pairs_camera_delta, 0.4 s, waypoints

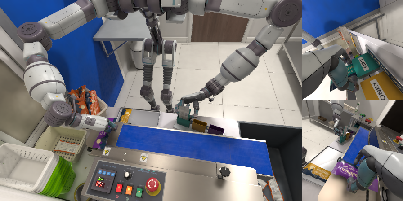R -230 149 842, 14 46 88, 97 10 -21, 33, tips 23 20 141, 24 92 138, 9 56 79. L 192 89 939, -38 85 -36, 90 25 -37, 34, tips 24 -21 139, 24 -94 140, 9 -56 79. Base. Camera 916, -12 -61 -79

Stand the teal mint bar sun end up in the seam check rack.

R: position x=+0 y=+0 z=+0 grip=-16 thumb thumb_x=+1 thumb_y=+10 thumb_z=-2 index index_x=+1 index_y=-7 index_z=-2 middle middle_x=+0 middle_y=+0 middle_z=+0 | L: position x=+3 y=-6 z=+2 grip=+1 thumb thumb_x=-1 thumb_y=+1 thumb_z=+3 index index_x=-1 index_y=-2 index_z=+3 middle middle_x=+0 middle_y=+0 middle_z=+0 | base forward=+0 left=+0 turn_left=+0.0
